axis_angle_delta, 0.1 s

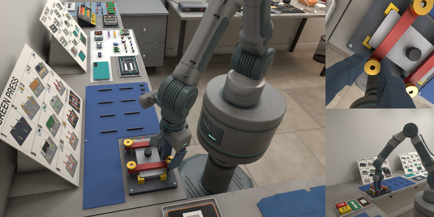R 471 144 59, 0 -5 -100, 7 -100 5, 25. Base. Camera 754 540 657, -41 -65 -64, -87 49 6

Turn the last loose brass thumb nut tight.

position: -0.4 0.1 0.1; rotation: 0.01 -0.02 -1.00 18.5; gripper: 1.7
base: 0.0 0.0 0.0
